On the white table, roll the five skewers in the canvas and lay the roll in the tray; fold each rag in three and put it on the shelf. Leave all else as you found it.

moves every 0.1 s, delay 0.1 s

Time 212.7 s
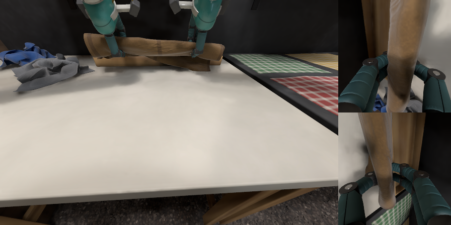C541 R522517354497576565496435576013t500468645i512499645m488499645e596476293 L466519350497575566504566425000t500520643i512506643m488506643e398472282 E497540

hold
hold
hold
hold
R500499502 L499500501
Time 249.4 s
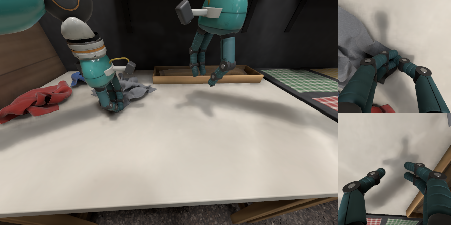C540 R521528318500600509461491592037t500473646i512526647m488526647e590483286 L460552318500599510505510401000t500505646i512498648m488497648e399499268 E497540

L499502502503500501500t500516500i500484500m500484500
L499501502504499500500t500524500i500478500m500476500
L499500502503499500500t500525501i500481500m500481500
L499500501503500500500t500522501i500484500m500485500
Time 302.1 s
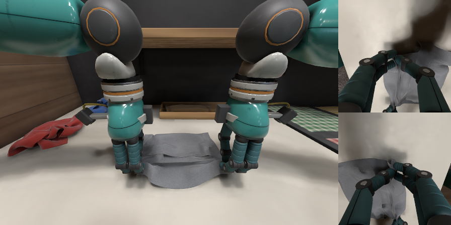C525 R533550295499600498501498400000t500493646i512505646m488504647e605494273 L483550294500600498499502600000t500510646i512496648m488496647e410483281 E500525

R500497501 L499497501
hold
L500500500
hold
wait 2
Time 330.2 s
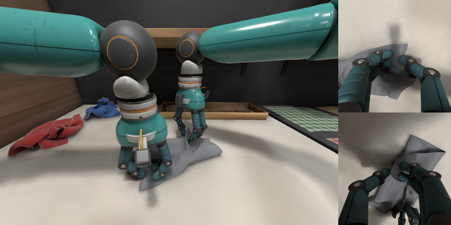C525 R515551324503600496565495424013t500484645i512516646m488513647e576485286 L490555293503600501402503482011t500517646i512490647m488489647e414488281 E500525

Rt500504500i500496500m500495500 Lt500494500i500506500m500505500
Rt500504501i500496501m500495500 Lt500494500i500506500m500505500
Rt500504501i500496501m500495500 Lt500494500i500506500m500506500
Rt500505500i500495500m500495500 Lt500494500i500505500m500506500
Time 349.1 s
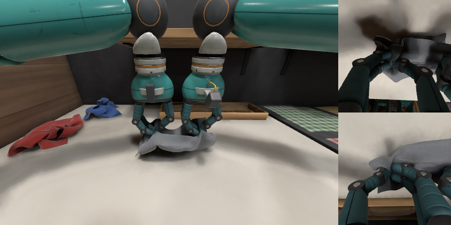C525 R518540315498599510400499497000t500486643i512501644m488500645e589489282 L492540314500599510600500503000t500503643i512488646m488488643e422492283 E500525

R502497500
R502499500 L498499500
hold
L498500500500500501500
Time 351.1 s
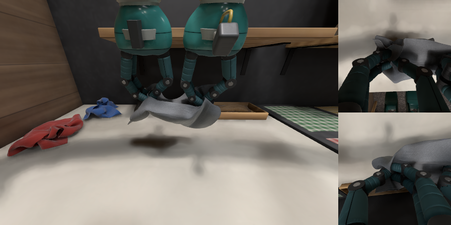C525 R516514309499595530401496509000t500486643i512501644m488500645e591472285 L491513312500596529599503490000t500503643i512488646m488488643e419477285 E500525

R499468497503502500500e499469500 L496466500504501501500e496467501
R499467499504502500500e499470499 L496467500504501501500e496469499
R499467500504501500500e499467497 L496467501504501501500e495467497
R498467502503500500500e498471497 L495466502503500500500e495467496
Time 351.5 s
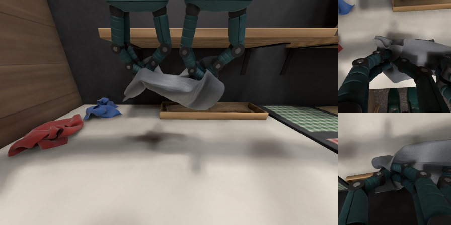C525 R516501308499594534401495512000t500486643i512501644m488500645e590458284 L490501312500594534599504488000t500503643i512488646m488488643e417463285 E500525

R498468504503499499500 L495467503503498500500e496471496
R499468505503498499500e496475497 L495467504504498500500e496469494
R499467505503498499500e498469493 L495467505504498500500e497471493
R499466505504499499500e496472493 L496466504504498499500e497471492
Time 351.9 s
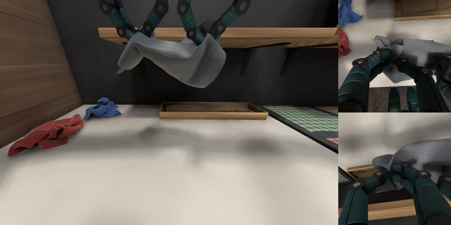C525 R514486311499592539401494509000t500486643i512501644m488500645e589447282 L488485314500592540599504490000t500503643i512488646m488488643e416450283 E500525

R498468505504499499500 L495467504503499499500e496470490
R498469506503499499500 L495469506503499500500e498476492
R499470509503498499500 L495470509504498500500
R499474514504498498500 L495474512504497499500
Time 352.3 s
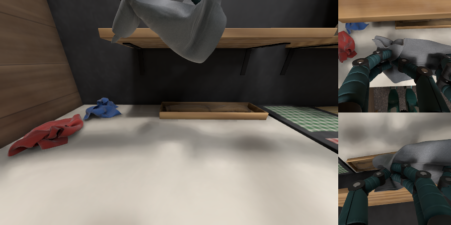C525 R513473313498590544400495507000t500486643i512501644m488500645e586439281 L487473316500590543600504492000t500503643i512488646m488488643e416440280 E500525

R498477519504497498500 L495477517504497499500
R498480524504497498500 L494481521504496499500
R499483527504497497500 L495484524504496498500
R499485528503496497500 L495487526503496498500
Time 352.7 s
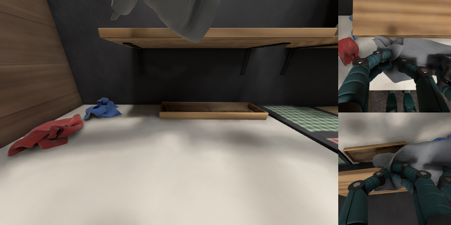C525 R512464322499588548400497503000t500486643i512501644m488500645e582436281 L485464323500588548600502497000t500503643i512488646m488488643e417438279 E500525

R498488529503496498500 L495489528504497499500t500480488
R499492531504498498500 L495493529504498500500
R500496532504500499500 L495496531504499500500
R500498533504500500500 L496498532504499500500i500521491m500509497
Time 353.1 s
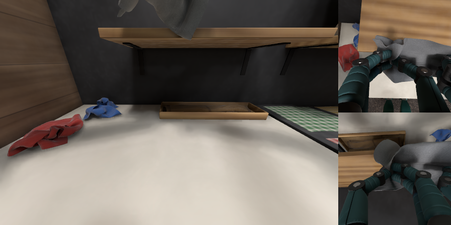C525 R510460337499585553400499499000t500486643i512501644m488500645e577436282 L484460337500585553600500500000t500503643i512488646m488488643e419438280 E500525

R500500533504500499500 L496500533504499500500e507501502
R500501533504500499500 L496501533504499500500
R499501533504500500500 L496500533504500500500t500479487i500521490
R500502533504500500500 L495502534504500501500
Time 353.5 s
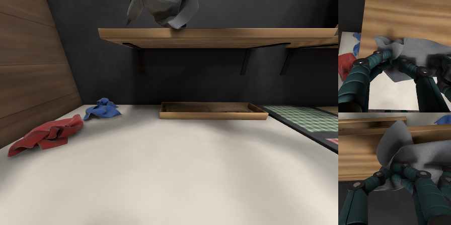C525 R509460349498582557400499499000t500486643i512501644m488500645e572438284 L483460349500583556600499501000t500503643i512489647m488488643e423439281 E500525

R500501533504500499500 L496501534504499501500
R501502533504501499500 L496502533504499500500
R501503533504501500500 L496503533504500500500
R500505533504500500500 L496505533504500501500
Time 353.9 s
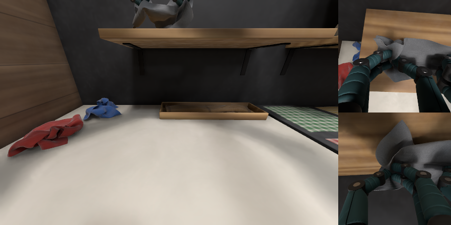C525 R508461365499579561400499499000t500486643i512501644m488500645e564440285 L482461366500579561600499501000t500503643i512489647m488489643e430442284 E500525

R501507533503500499500 L496506533504500501500
R502508532503500499500 L496508533504499500500
R501507529504500500500 L496507529503499500500
R501506522 L497505522
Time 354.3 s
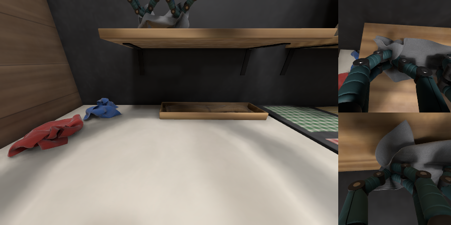C525 R507464379498576564400499498000t500486643i512501644m488500645e554443286 L482465379500577564600499501000t500503643i512489647m488488643e438444286 E500525

R502503514 L498502514502500500500
R503500506501501499500
R502500502 L497500502
hold
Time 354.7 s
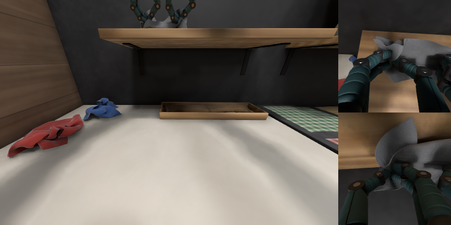C525 R507465382498576565400499499000t500486643i512501644m488500645e549443286 L482465382501576565600499500000t500503643i512489647m488488643e441445286 E500525

hold
hold
hold
R503497499 L498497499
R504494498 L499494498
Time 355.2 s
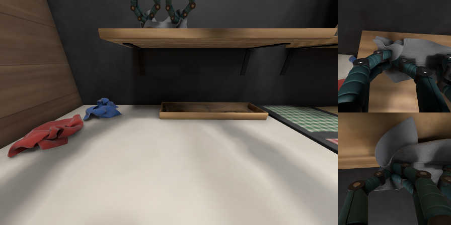C525 R507465382499576565400499499000t500486643i512501644m488500645e550443286 L482465383500576565600499500000t500503643i512489647m488488643e441445286 E500525

R505490497 L500489497
R505487496499500500500 L501487496499499501500
R506485495 L502486496
R506486495 L502485495
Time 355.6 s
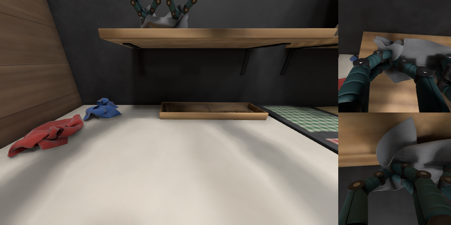C525 R508461381498576565400499499000t500486643i512501644m488500645e550441285 L483461381500576565600500501000t500503643i512489647m488488643e444442285 E500525

R506486495499500499500 L502486495499500500500
R506486494 L503486494
R507487493499500500500 L503486493499499500500
R508488493498501500500 L504487493
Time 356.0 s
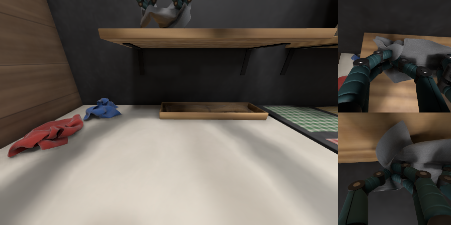C525 R510455379498577564400499498000t500486643i512501644m488500645e552438284 L485455379500577564600500500000t500503643i512489647m488488643e447439284 E500525

R509487493 L505487493499500500500
R508487492499500499500 L504487493
R508487492 L504487493498499500500
R508488493499500500500 L504488493
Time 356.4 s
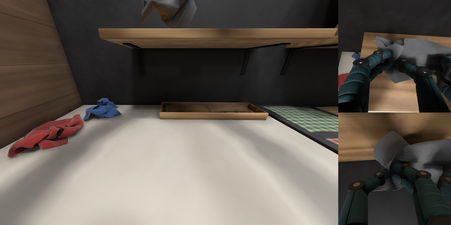C525 R513449375499578563400500499000t500486643i512501644m488500645e554435283 L488449375500578562600499501000t500503643i512489647m488488643e451435282 E500525

R507491494 L503490494
R505494496499500500500 L501493497
L499496499
hold
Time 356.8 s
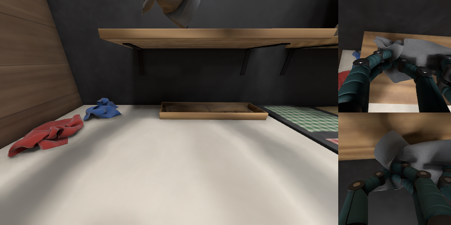C525 R515446373498579562400499498000t500486643i512501644m488500645e556434283 L489447374500579562600499501000t500503643i512489647m488488643e452434281 E500525

R502499500
hold
hold
E500495
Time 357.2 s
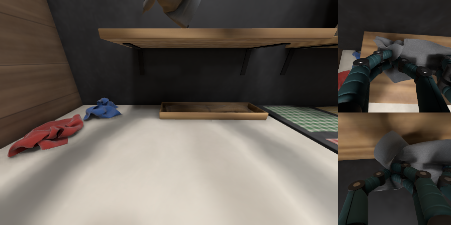C525 R515446373498579562400499498000t500486643i512501644m488500645e555434283 L489446373500579562600499501000t500503643i512489647m488488643e452433281 E500525

E500476
E500446
E500421
E500413
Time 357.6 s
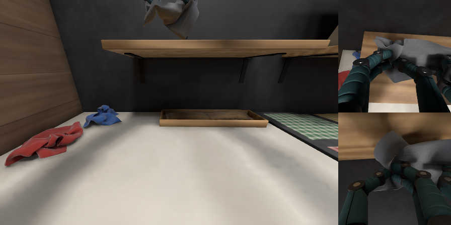C522 R515448373498579562400499498000t500486643i512501644m488500645e555435282 L489448373500579562600499501000t500503643i512489647m488488643e452435281 E500515

E500427
hold
hold
hold
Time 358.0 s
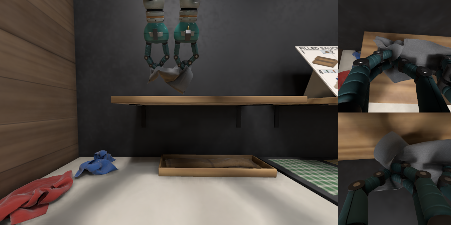C502 R520454371499579562400499500000t500486643i512501644m488500645e559441280 L494454372501579562600499499000t500503643i512489647m488488643e456441280 E500501

hold
hold
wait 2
R502502500 L498502500
R503504501 L499504501499500501500
